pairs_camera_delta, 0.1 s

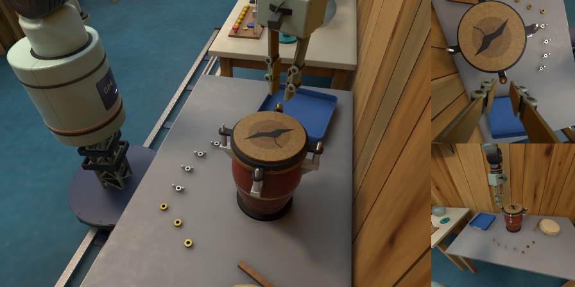R 166 -141 787, 6 69 72, -74 -45 49, 33. Base. Camera 1470, -7 -69 -72

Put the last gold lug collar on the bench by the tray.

position x=+0 y=+2 z=+2 rotation rx=+0.2 ry=+0.2 rz=-0.2 | base forward=+0 left=+0 turn_left=+0.0
